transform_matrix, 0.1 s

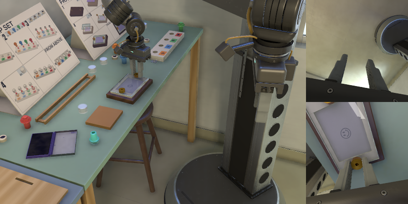R 261 -304 45, 0 0 -100, 41 -91 0, 22. L 381 419 351, 0 0 -100, -68 -74 0, 40. Base. Camera 866 804 781, -43 -70 -57, -84 54 -3
right matrix: 0.912 0.410 -0.002 0.261 0.410 -0.912 -0.002 -0.304 -0.003 0.001 -1.000 0.045; gripper: 0.022
left matrix: 0.736 -0.677 0.000 0.381 -0.677 -0.736 0.000 0.419 0.000 0.000 -1.000 0.351; gripper: 0.040
base: 0.000 0.000 0.000

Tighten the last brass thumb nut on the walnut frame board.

right matrix: 1.000 0.003 -0.003 0.262 0.003 -1.000 -0.001 -0.304 -0.003 0.001 -1.000 0.044; gripper: 0.000
left matrix: 0.736 -0.677 -0.001 0.382 -0.677 -0.736 0.000 0.419 -0.001 0.000 -1.000 0.351
